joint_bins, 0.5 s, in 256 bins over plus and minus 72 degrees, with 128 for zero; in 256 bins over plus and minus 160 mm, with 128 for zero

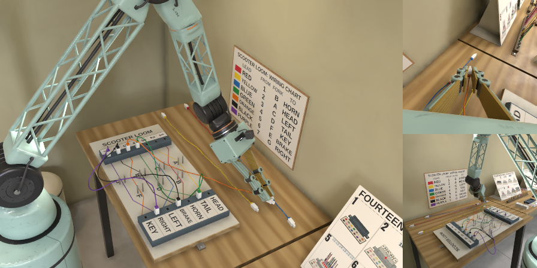R joints 40 36 126 -98 39 155, 444 -623 64, -15 -68 -72, -98 22 0, 12. Torso joints 17. Camera -565 -784 1029, 75 30 -59, 39 -92 4

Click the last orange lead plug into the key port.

135 109 120 190 116 58 0 128
